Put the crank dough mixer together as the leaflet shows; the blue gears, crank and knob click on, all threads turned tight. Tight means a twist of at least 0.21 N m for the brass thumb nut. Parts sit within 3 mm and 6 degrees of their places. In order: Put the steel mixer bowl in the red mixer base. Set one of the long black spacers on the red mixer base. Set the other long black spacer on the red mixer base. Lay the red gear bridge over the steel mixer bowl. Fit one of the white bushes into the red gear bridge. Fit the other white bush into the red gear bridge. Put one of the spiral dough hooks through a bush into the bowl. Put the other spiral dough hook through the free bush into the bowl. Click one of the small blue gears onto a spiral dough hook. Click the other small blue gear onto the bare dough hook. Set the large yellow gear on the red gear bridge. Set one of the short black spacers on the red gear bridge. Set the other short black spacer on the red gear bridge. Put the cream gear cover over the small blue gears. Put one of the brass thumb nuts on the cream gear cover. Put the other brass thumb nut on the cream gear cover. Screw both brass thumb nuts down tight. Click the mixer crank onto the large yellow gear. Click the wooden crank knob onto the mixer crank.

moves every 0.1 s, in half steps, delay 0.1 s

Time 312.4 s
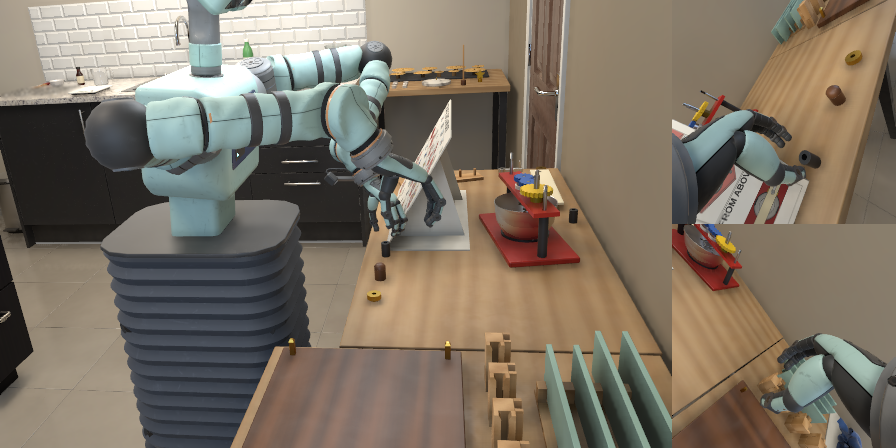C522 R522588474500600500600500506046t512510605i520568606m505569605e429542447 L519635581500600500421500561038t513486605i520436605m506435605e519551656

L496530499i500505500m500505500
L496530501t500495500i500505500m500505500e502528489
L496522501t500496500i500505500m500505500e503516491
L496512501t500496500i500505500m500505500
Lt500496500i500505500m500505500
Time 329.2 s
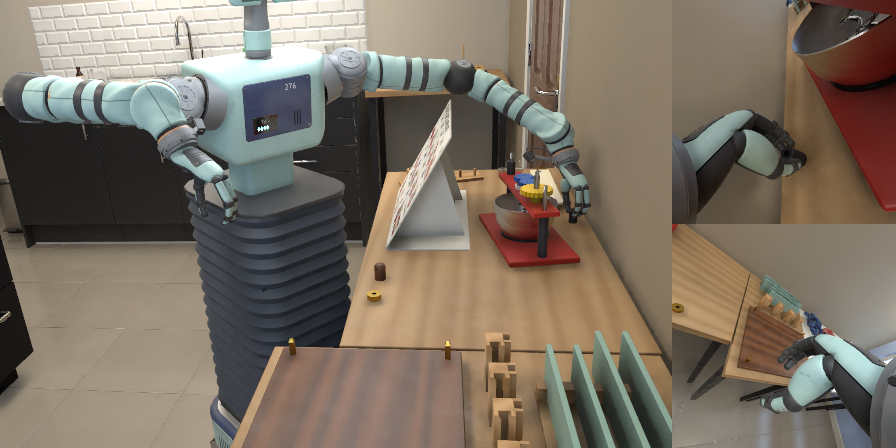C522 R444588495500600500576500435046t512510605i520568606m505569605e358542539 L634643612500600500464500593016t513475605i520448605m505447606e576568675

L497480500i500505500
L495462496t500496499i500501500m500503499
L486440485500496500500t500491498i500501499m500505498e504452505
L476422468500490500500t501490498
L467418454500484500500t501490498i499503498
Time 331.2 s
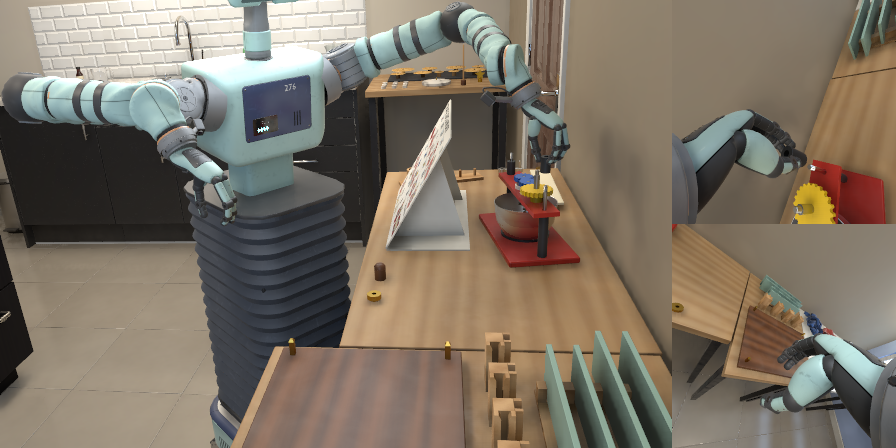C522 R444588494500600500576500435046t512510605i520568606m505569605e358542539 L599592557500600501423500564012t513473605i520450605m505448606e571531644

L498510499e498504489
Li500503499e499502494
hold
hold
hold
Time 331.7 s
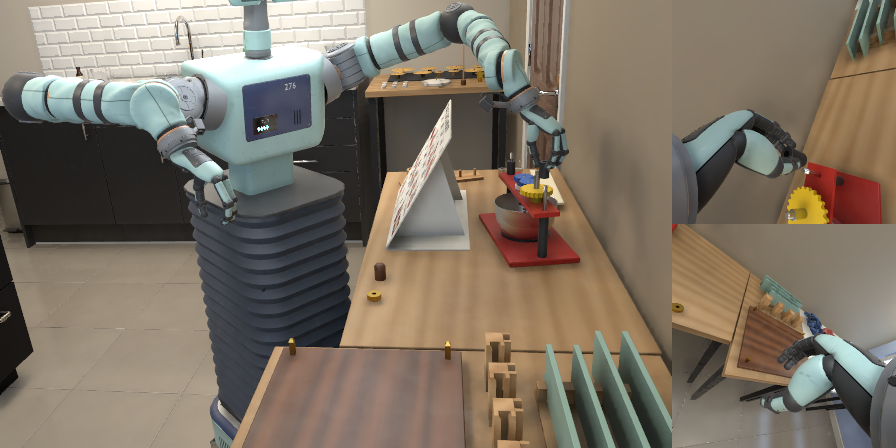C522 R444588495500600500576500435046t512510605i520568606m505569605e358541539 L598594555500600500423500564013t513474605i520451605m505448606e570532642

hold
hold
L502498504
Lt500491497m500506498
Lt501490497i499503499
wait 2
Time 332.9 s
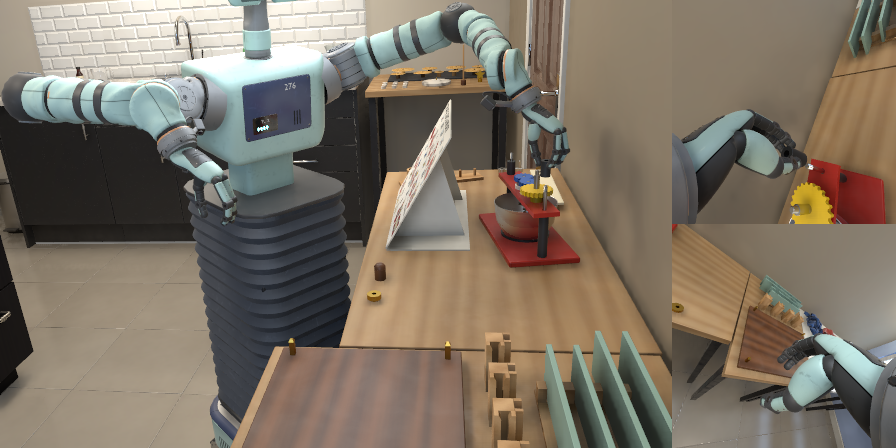C522 R444588494500600500576500435046t512510605i520568606m505569605e358541539 L599595557500600500423500564012t513474605i520450605m505448606e571532644

hold
hold
hold
hold
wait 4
L500506503498500496500
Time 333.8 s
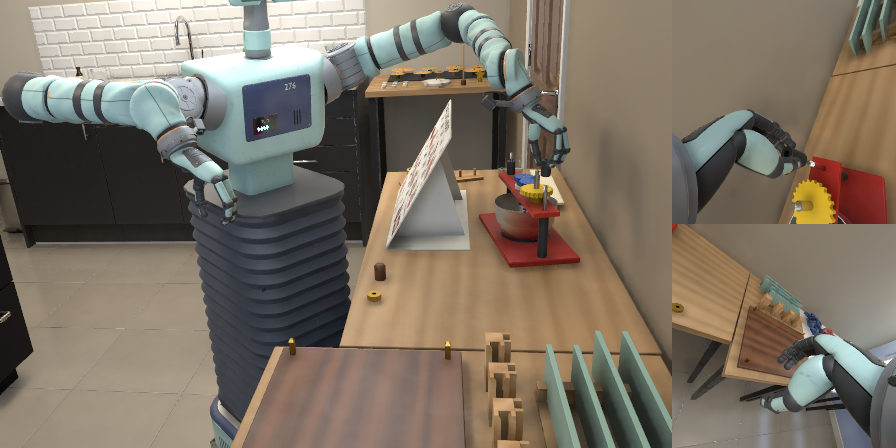C522 R444588494500600500576500435046t512510605i520568606m505569605e358541539 L599595558500600500423500564013t513474605i520450605m505448606e571532645

L499514504
L499516504498500496500
L498516503
L499514502
L499512502
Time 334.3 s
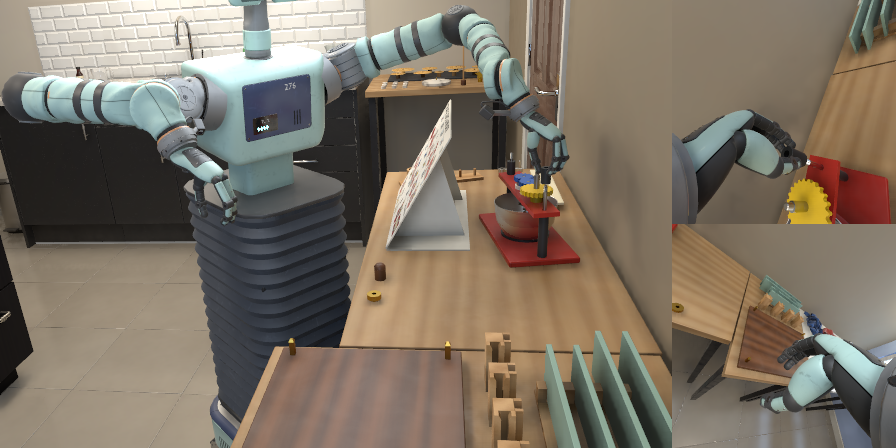C522 R444588495500600500576500435046t512510605i520568606m505569605e358542539 L599599558503600499423503564013t513474605i520450605m505448606e572533645

L499510502
L500508503
L500504503
Lt499492498
hold
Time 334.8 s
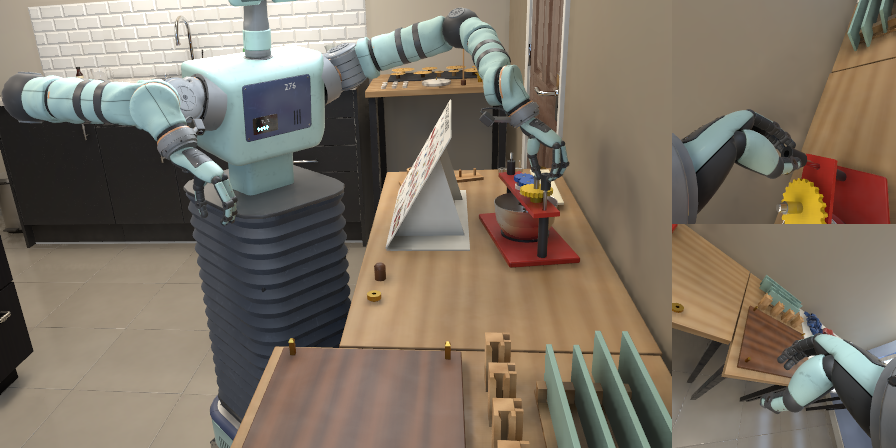C522 R444588494500600500576500435046t512510605i520568606m505569605e358541539 L600602558503600499423503564013t513474605i520450605m505448606e572535644

hold
L499502504
L499508504
L500514503
L499516502
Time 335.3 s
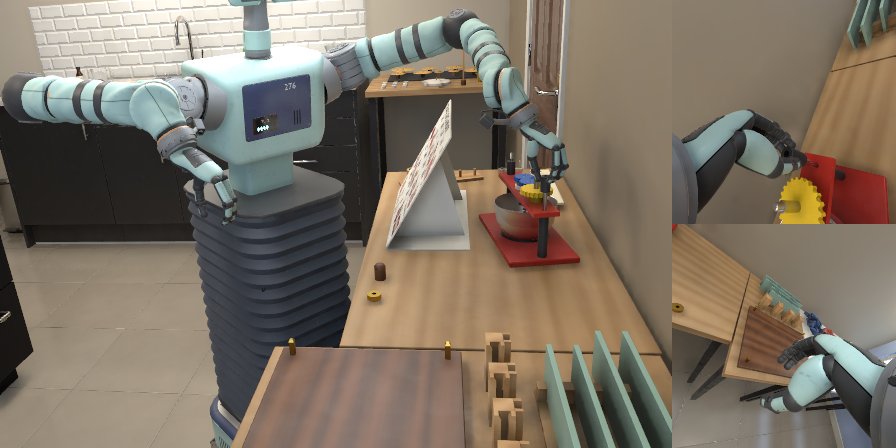C522 R444588494500600500576500435046t512510605i520568606m505569605e358541539 L599604558503600499423503564013t513474605i520450605m505448606e572535644

L499520502
L499522502
L500520503
L499520504
L498518503
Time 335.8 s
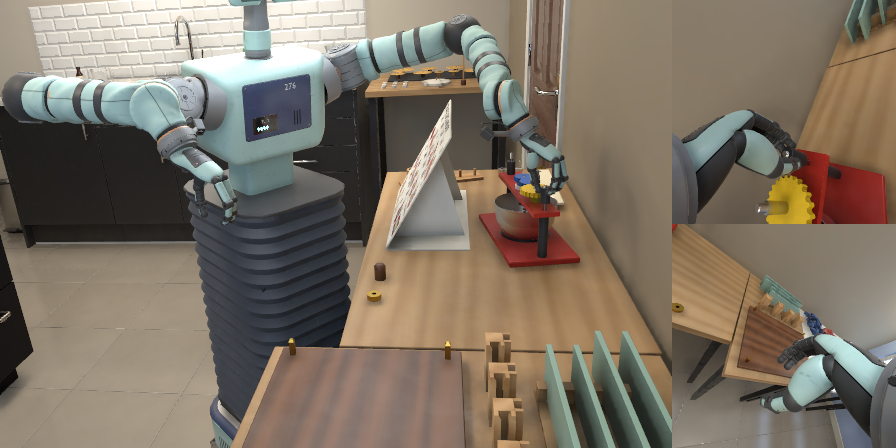C522 R444588494500600500576500435046t512510605i520568606m505569605e358542539 L600610558503600499423503564013t513474605i520450605m505448606e573539643

L499512502e499506492
L500508503e497500493
L500504503
L499500502
hold
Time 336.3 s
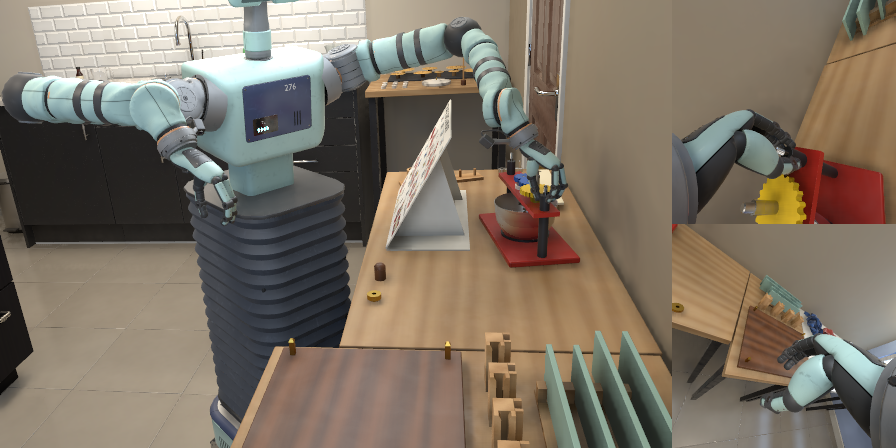C522 R444588494500600500576500435046t512510605i520568606m505569605e358542539 L600613558503600499423503564013t513474605i520451605m505448606e573540642

hold
Lt500496499i500501500m500503499
L499496502t500501500i500501500m500501500
Li500499500m500499500
Lt500502500i500498500m500498500
L499496504t500502500i500497500m500497500
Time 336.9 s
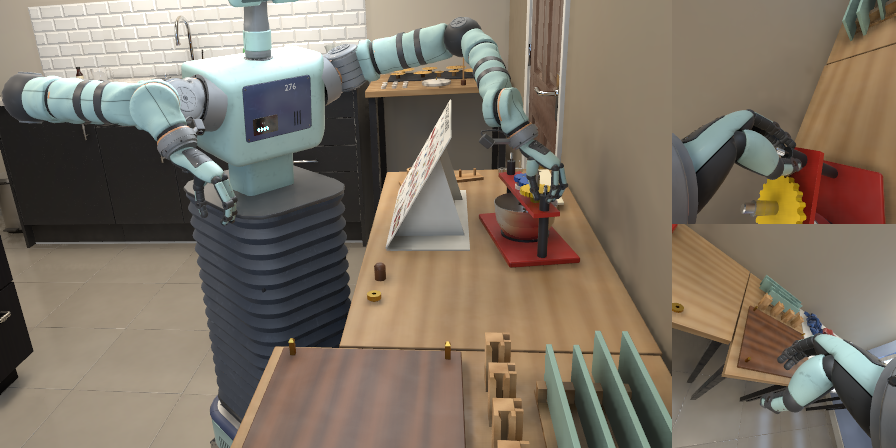C522 R444588494500600500576500435046t512510605i520568606m505569605e358542539 L600613558503600499423503564015t513476605i520450605m505447606e573540642

L499494504t500503500i500497500m500497500
L500480503t500507500i500491500m500493500
L499460504t500511499i500486500m500488499
L500434510500498500500t500515499i500482500m500484499
L505420521t500517500i500481500m500482500
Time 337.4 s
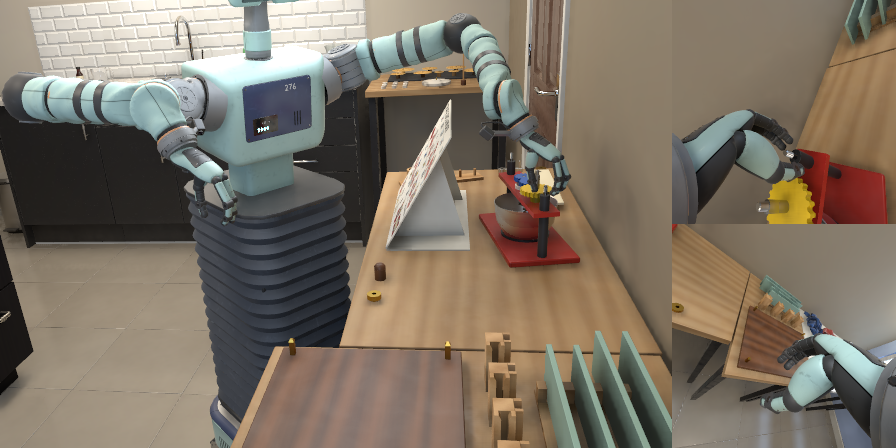C522 R444588494500600500576500435046t512510605i520568606m505569605e358542539 L600607559503600499423503564034t513484605i520438606m505437606e572538643

L516440553500496500500t500516500i500484500m500485500
L525472585500492500500
L532502599500488500500
L533520601502488501500e504500572
L533528598500486503500
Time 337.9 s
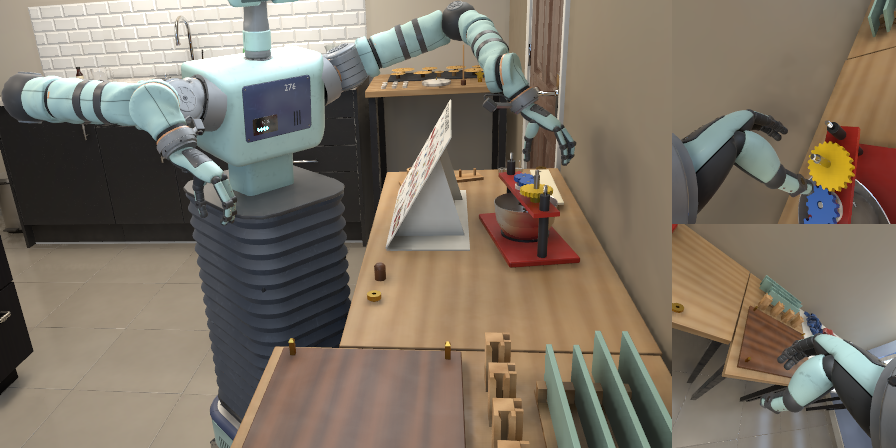C522 R444588495500600500576500435046t512510605i520568606m505569605e358542539 L606599577504600499419504558070t512502605i520420606m505420606e574532660

L530530596500486503500
L528532597502486501500
L530532598500486500500
L530530598500488500500
L528532597502488501500
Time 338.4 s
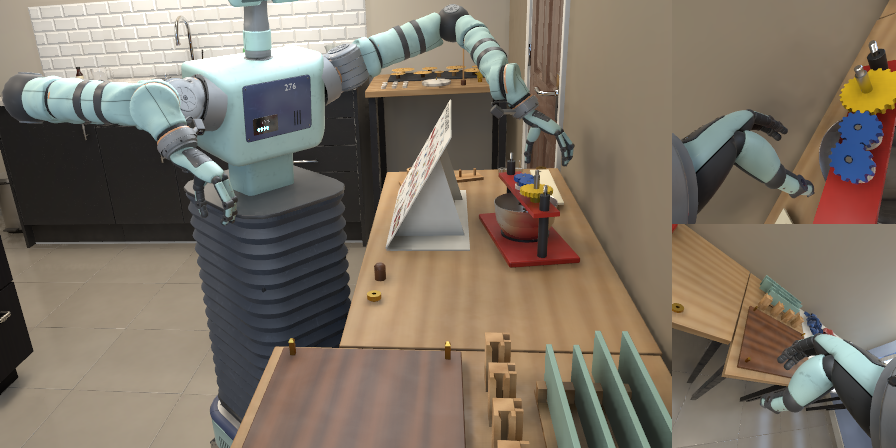C522 R444588495500600500576500435046t512510605i520568606m505569605e358542539 L614608604502600499412503547070t512502605i520420606m505420606e573535679

L530532596502486501500
L530532596500486500500
L530532596500488500500
L530530596502488501500
L530530596502486501500
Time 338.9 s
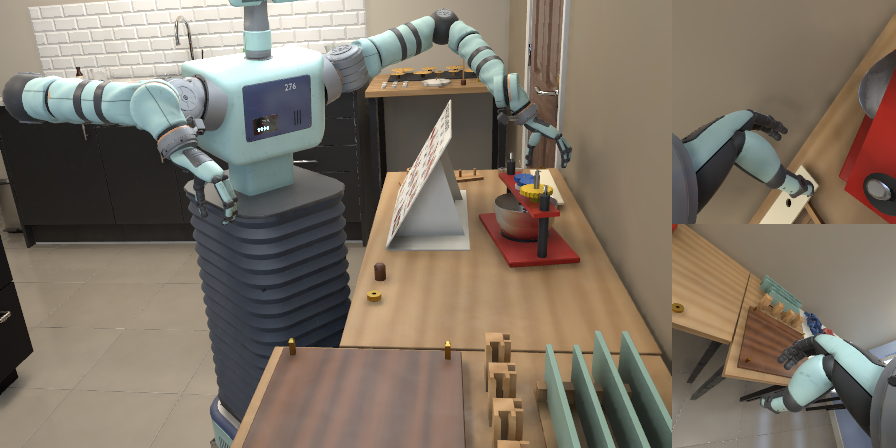C522 R444588495500600500576500435046t512510605i520568606m505569605e358542539 L623618630502600500407502536070t512502605i520420606m505420606e569538695

L528532597500486500500
L528532597500486500500
L528530594500486500500
L528528592500488500500
L527530589500488500500
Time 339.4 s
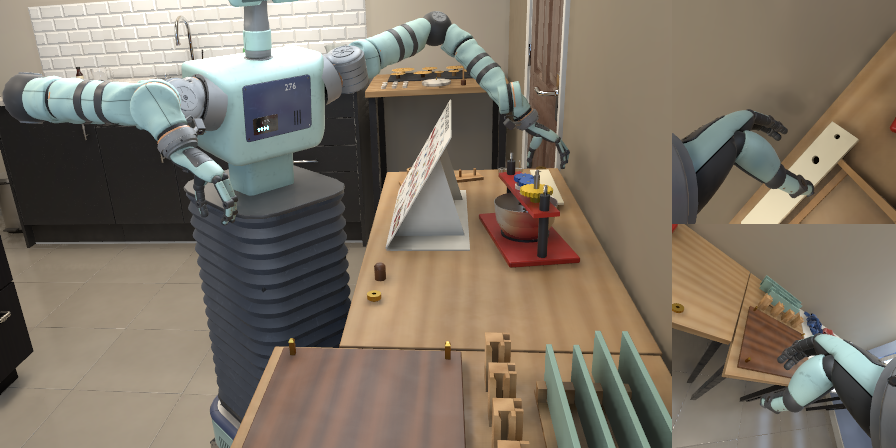C522 R444588495500600500576500435046t512510605i520568606m505569605e358542538 L631627656501600500403501524070t512502605i520420606m505420606e565539703

L522528575500488500500
L515526555500492500500
L509524531
L503520512
L499510504
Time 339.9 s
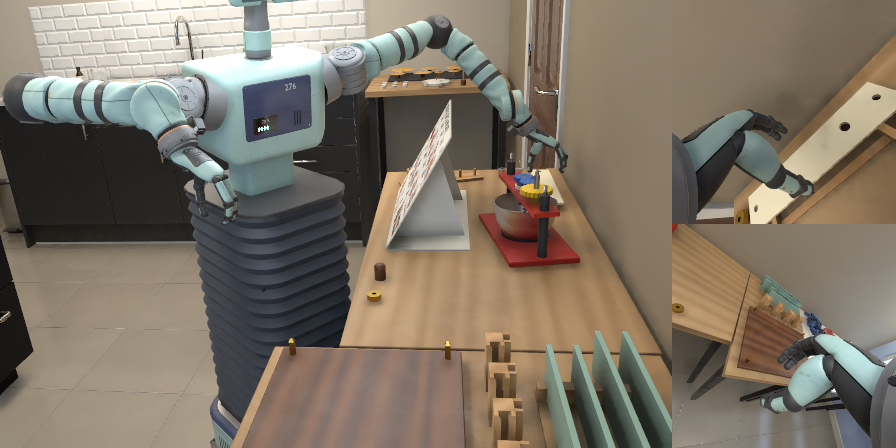C522 R444588495500600500576500435046t512510605i520568606m505569605e358542538 L636635672500600500401500517070t512502605i520420606m505420606e565541703

hold
hold
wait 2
L497496498
hold
hold
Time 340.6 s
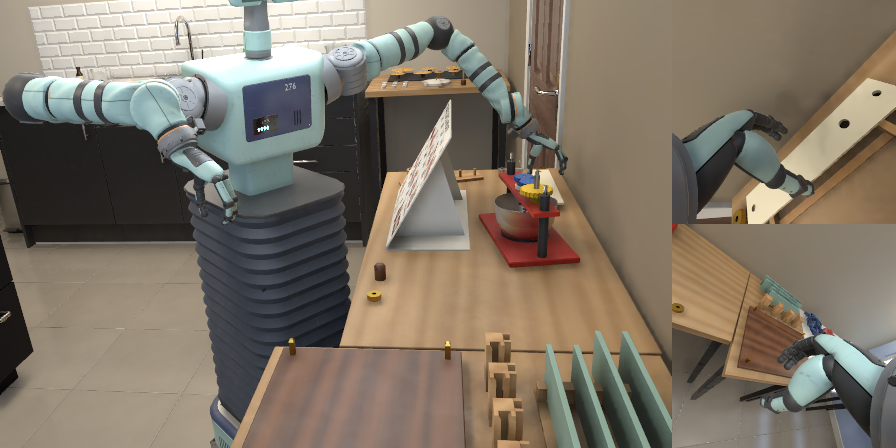C522 R444588495500600500576500435046t512510605i520568606m505569605e358542538 L636636672500600500401501517070t512502605i520420606m505420606e566542702

hold
L497512498t500495500i500504500m500504500
L496528495
L499536494m500504500
L498534496t500496500i500504500m500505500
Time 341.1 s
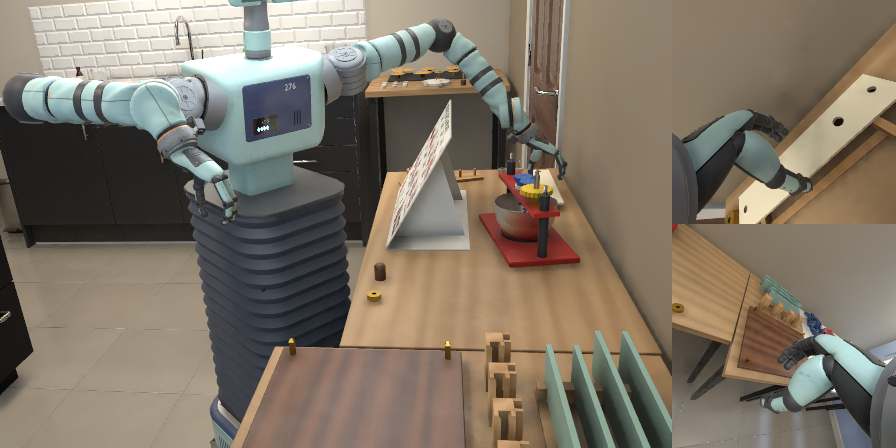C522 R444588495500600500576500435046t512510605i520568606m505569605e358542538 L635640671501600500401501517063t513498605i520423606m505423606e567543701

L498522499t500496500m500505500
L497512500t500496500i500504500m500505500
Lt500496500i500504500m500505500
Lt500496500i500504500m500505500
Lt500496500i500504500m501500500
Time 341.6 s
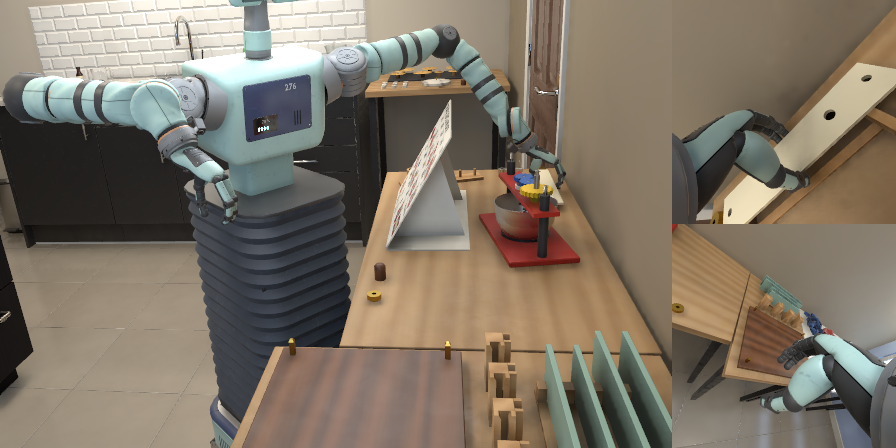C522 R444588495500600500576500435046t512510605i520568606m505569605e358542538 L635646670500600500401500517053t513494605i520428606m505429606e569547698

Lt500501500i500504500
Lt500498500i500500499m500502499
Lt500493500i500502500m500505499
Lt500490500m500505499
Li500503500
Li499504500m500505500
L499496502
L499492502
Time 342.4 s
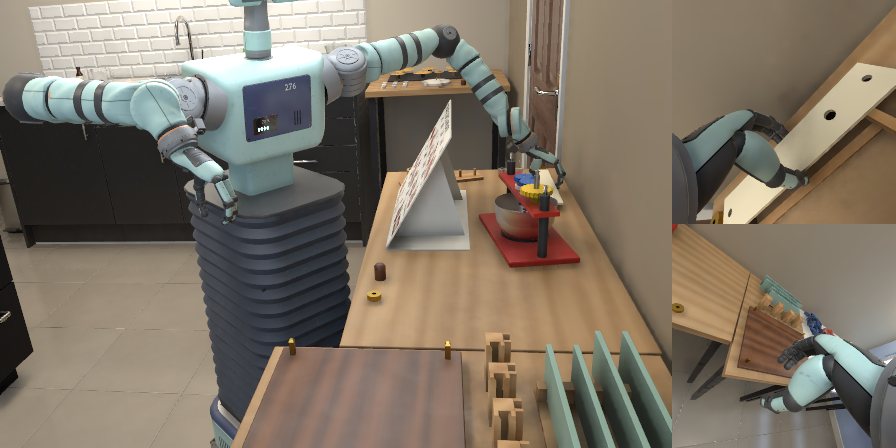C522 R444588495500600500576500435046t512510605i520568606m505569605e358542538 L635646670500600500401500517050t513492605i520430605m506430605e569547698

L499486502
L498472499
L496456495
L485440477500498500500
L475428452500496500500
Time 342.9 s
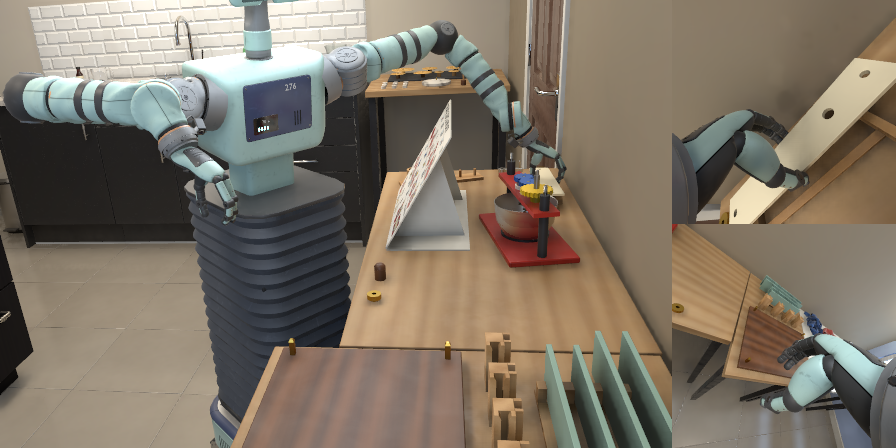C522 R445588495500600500576500435046t512510605i520568606m505569605e358542538 L635640670501600500401501517050t513493605i520430605m506430606e568544700

L468428435500494500500
L464432424500494500500
L461436420500494500500
L461436417499494502500
L463436419499494502500
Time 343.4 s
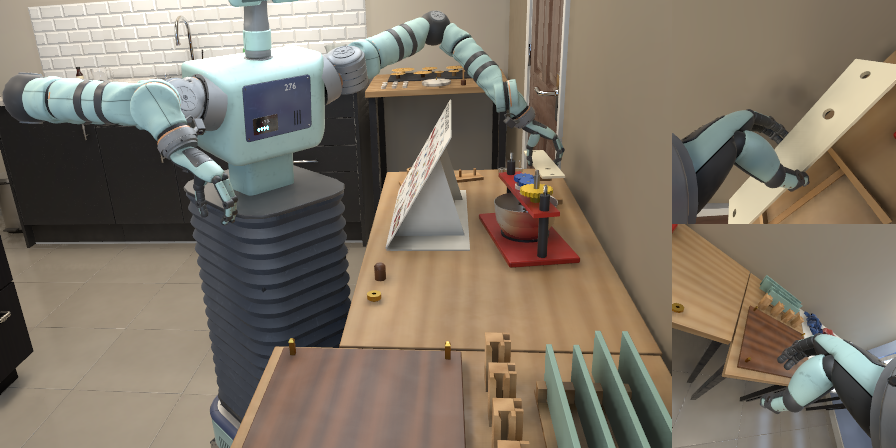C522 R444588495500600500576500435046t512510605i520568606m505569605e358542538 L627622652501600500401501512050t513493605i520430605m506430606e564538704

L461436420500496500500
L461436420500496500500e515486466
L460438419500494500500e518482454
L461440417500494500500
L461446415500494500500
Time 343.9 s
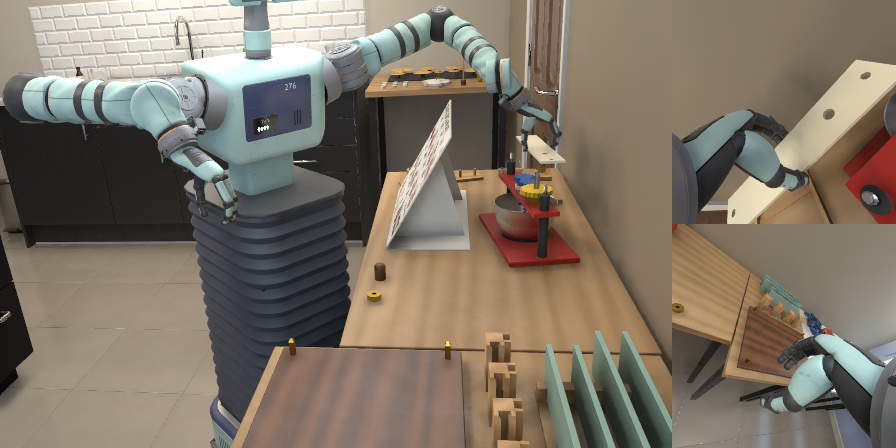C522 R444588495500600500576500435046t512510605i520568606m505569605e358542538 L617606629501600500400501506050t513493605i520430605m506430606e567535696

L459452411500494500500
L457462409500494500500
L457474409500496500500
L457488412500496500500
L464496424499496502500
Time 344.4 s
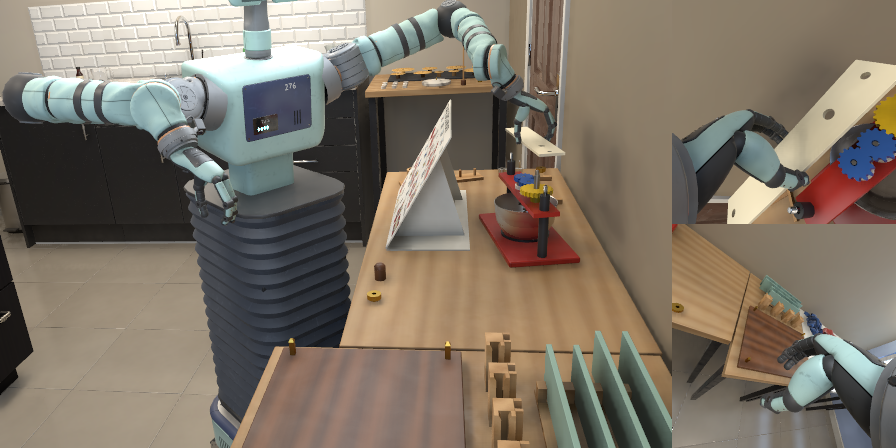C522 R444588495500600500576500435046t512510605i520568606m505569605e358542538 L606595604501600500400500501050t513493605i520430605m506430606e573531677

L471504442
L482514467498498499500e500498453
L493518490
L497510500
hold
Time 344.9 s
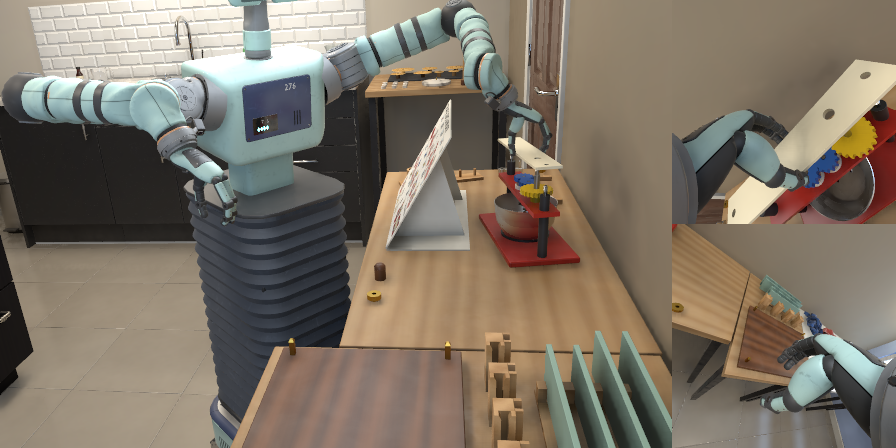C522 R444588494500600500576500435046t512510605i520568606m505569605e358542539 L599597590500600500400500498050t513493605i520430605m506430606e573530662

hold
hold
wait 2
L500496503
hold
L499496504
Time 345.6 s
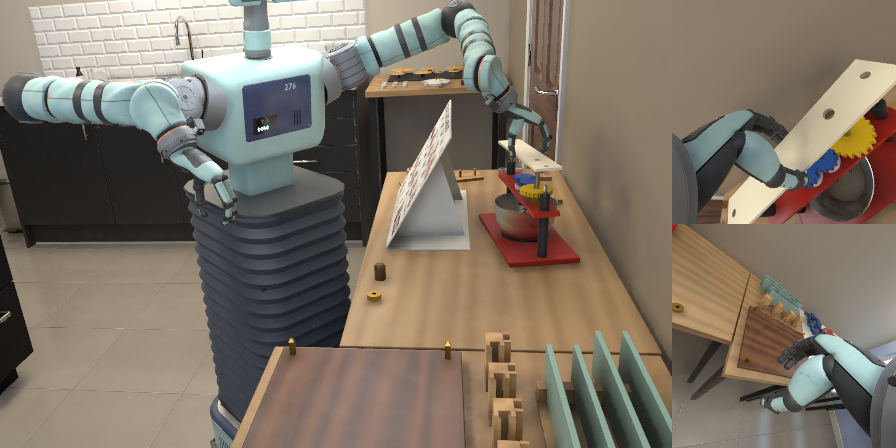C522 R444588495500600500576500435046t512510605i520568606m505569605e358542539 L599598590501600500400501498050t513493605i520430605m506430606e573531662

hold
hold
hold
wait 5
L500502500504502501500
L500506497507502500500
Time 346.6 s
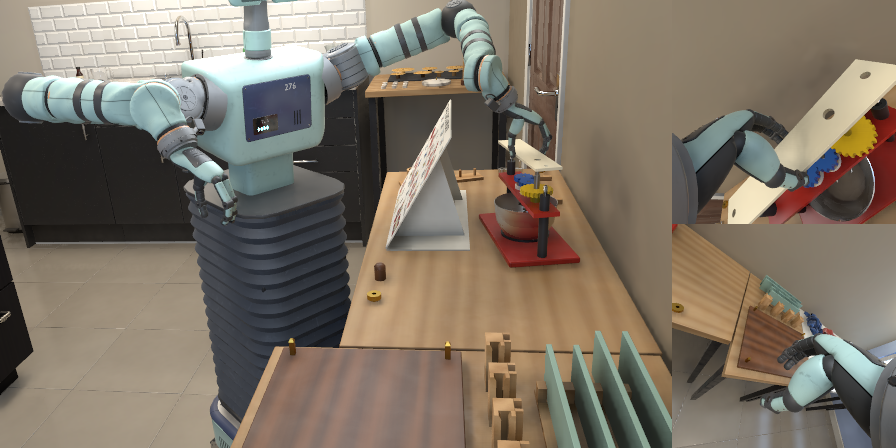C522 R444588495500600500576500435046t512510605i520568606m505569605e358542539 L599598591501600500400501498050t513493605i520430605m506430606e573531662

L500508497507502500500
L500508500
L499508502
L500508503
L500510503
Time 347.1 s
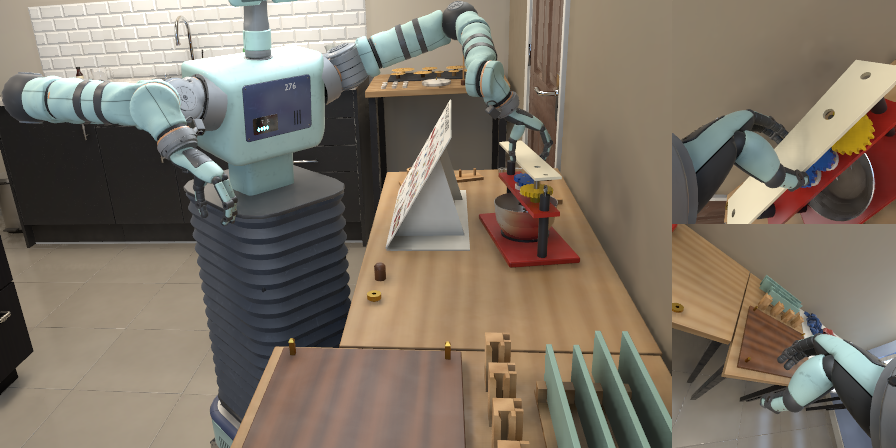C522 R444588494500600500576500435046t512510605i520568606m505569605e358542539 L600601590500600504400500500050t513493605i520430605m506430606e574532659

L498512503
L498510503
L499510502
L499510502i501503500m499505499
L499508502
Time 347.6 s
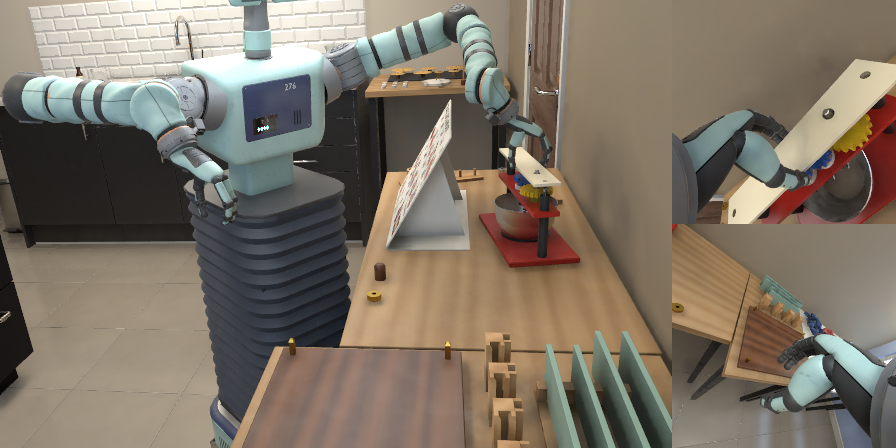C522 R444588495500600500576500435046t512510605i520568606m505569605e358542539 L599605590500600504400500500050t513493605i520430605m506430606e574534658

L500504503
hold
hold
hold
hold
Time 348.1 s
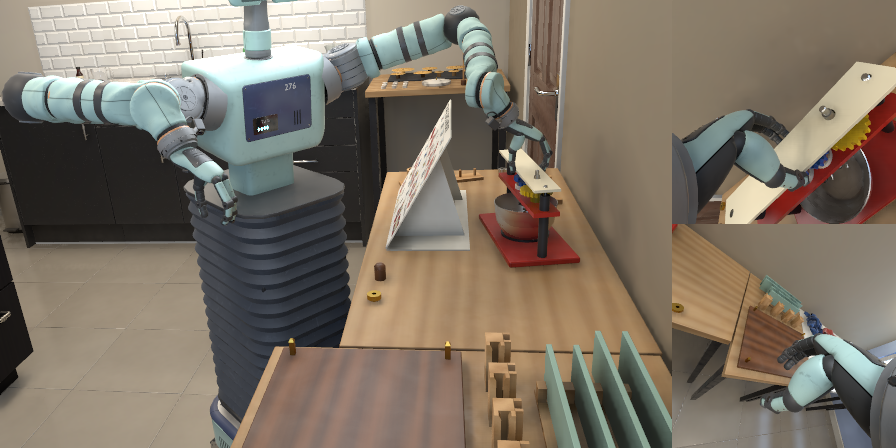C522 R444588495500600500576500435046t512510605i520568606m505569605e358542539 L600607590500600504400500500050t513493605i521430606m505430606e574534658

hold
L499500502503498500500
hold
L499500502
hold
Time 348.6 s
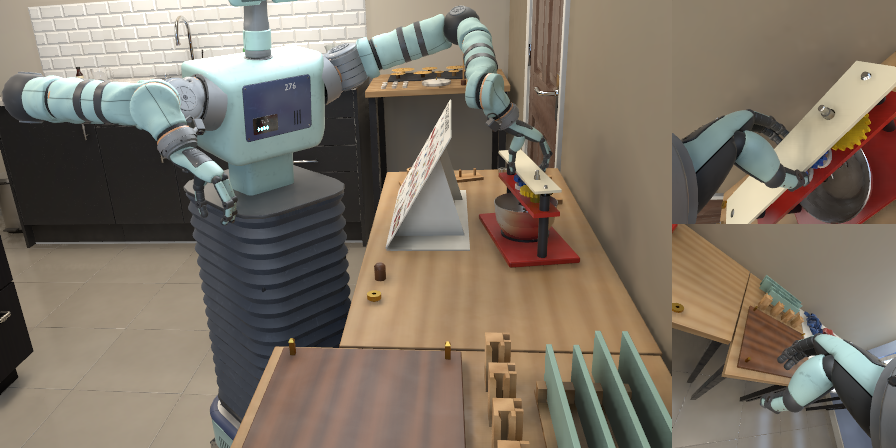C522 R444588495500600500576500435046t512510605i520568606m505569605e358542539 L600607590500600506400500499050t513493605i521430606m505430606e574534657

hold
hold
L499502502
L499506502498500499500
L500508503
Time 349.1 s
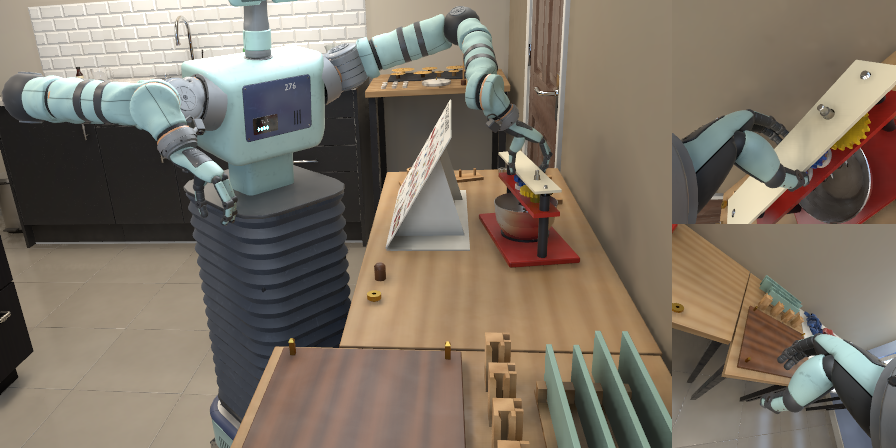C522 R444588495500600500576500435046t512510605i520568606m505569605e358542539 L600608590500600506400500499050t513493605i521430606m505430606e574535657

L500506503498500499500
L499504502
L497502500
L497500500
L498498503
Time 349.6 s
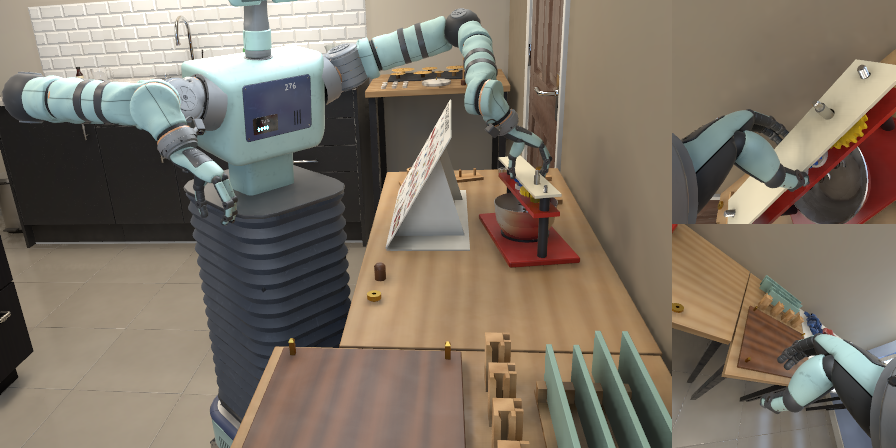C522 R444588495500600500576500435046t512510605i520568606m505569605e358542539 L600611590501600505400501499050t512493605i521430606m505430606e575536656

L499498504
hold
L499498504
hold
hold
hold
